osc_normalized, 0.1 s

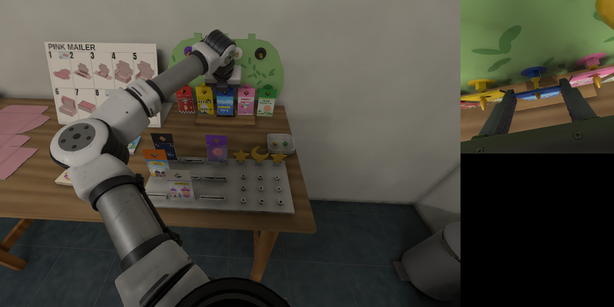R 923 41 908, 61 -1 -79, -2 -100 0, 60. Base. Camera 252 2 1242, 72 2 -69, 3 -100 0

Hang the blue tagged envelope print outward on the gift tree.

[0.016, -0.004, -0.010, 0.000, 0.000, 0.000, -0.03, 0.000, 0.000, 0.000]
